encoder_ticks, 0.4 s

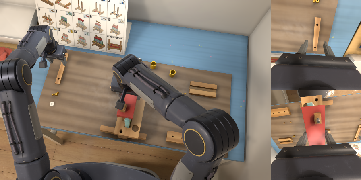R joints -24 36 12 96 -26 63 51, 423 -3 245, 0 1 -100, 2 100 1, 58. L joints 7 54 -17 68 -6 54 -13, 578 357 88, 0 0 -100, 0 100 0, 52. Torso joints 549. Base. Camera 110 -91 1166, 34 7 -94, 18 -98 -1
1774,2452,2189,3138,1756,2770,2623,58,2125,2659,1850,2823,1975,2660,1897,52,549,0,0,2048

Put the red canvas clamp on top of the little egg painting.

1774,2456,2186,3141,1753,2762,2625,68,2126,2659,1851,2821,1975,2662,1896,34,549,0,0,2048
